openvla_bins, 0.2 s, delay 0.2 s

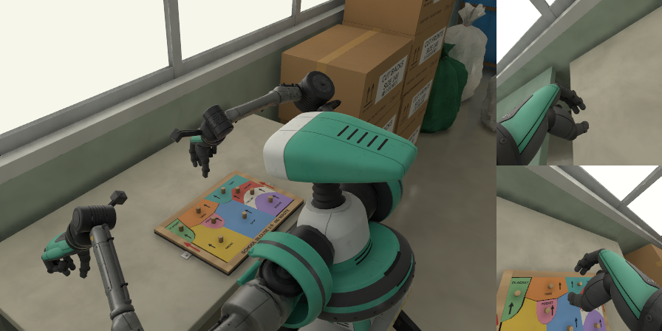R -131 6 1268, -2 83 56, -41 -51 76, 43, tips 15 18 124, 24 75 125, 7 77 126, -10 40 66, -22 39 60. L -386 235 1012, 0 84 55, 93 20 -30, 22, tips 15 -29 125, 24 -66 126, 6 -66 125, -10 -40 66, -22 -39 60. Base. Camera 891, 1 -83 -55

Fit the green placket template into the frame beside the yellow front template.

128 128 127 128 128 128 117 128 128 128 128 128 128 128 128 128 128 128 128 128 128 128 128 128 128 128 128 128 59 128 128 128 128 128 128 128 128 128 128 128 128 128 128 128 128 128 128
